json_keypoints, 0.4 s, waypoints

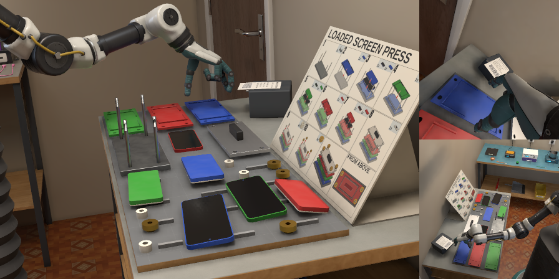R 645 -296 942, 0 0 -100, 87 -49 0, 96, tips 15 -9 124, 23 103 125, 6 103 125, -10 40 66, -22 40 60. Base. Camera -409 -1469 1327, 63 71 -32, 73 -68 -7
{"arm": {"points": [644.8, -296.3, 1062.1, 594.4, -267.4, 942.2, 695.2, -324.8, 942.0], "thumb": [15.1, -8.7, 123.7], "index": [23.3, 103.1, 125.2], "middle": [5.8, 103.5, 125.3], "ring": [-10.1, 40.4, 66.4], "little": [-21.5, 39.5, 59.7]}, "base": [0.0, 0.0, 0.000]}

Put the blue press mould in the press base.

{"arm": {"points": [644.5, -295.8, 1008.0, 594.4, -267.0, 887.9, 695.2, -324.4, 888.1], "thumb": [15.2, -8.7, 123.6], "index": [23.2, 103.1, 125.4], "middle": [5.9, 103.3, 125.3], "ring": [-10.4, 40.5, 66.6], "little": [-21.3, 39.5, 59.6]}}
